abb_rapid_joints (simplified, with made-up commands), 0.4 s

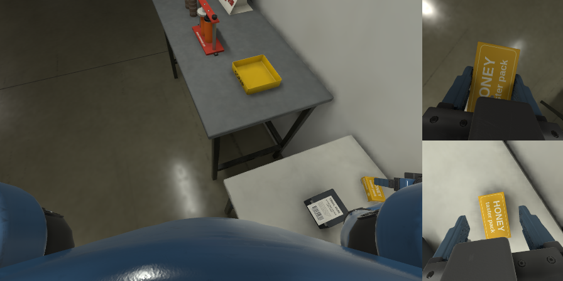R joints 73 27 69 22 -86 -68, 320 -715 890, 40 -3 -91, -8 -100 0, 81. L joints 76 37 88 11 -103 -23, 268 796 1089, 27 30 -91, 75 -66 0, 62. Torso joints 746. Base. Head 0 61. Camera 95 0 1654, 48 0 -88, 0 -100 0
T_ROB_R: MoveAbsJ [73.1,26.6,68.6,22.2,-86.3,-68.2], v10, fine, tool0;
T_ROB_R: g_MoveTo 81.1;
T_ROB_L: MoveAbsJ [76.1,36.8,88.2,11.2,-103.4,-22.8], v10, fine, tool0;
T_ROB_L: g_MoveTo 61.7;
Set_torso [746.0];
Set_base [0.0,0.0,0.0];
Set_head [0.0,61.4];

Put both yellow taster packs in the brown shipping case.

T_ROB_R: MoveAbsJ [73.2,26.6,63.6,22.4,-81.8,-70.2], v50, fine, tool0;
T_ROB_L: MoveAbsJ [76.1,36.8,88.4,11.3,-103.5,-22.8], v10, fine, tool0;
T_ROB_L: g_MoveTo 45.9;
Set_base [0.0,-0.1,0.0];
Set_head [0.1,61.3];
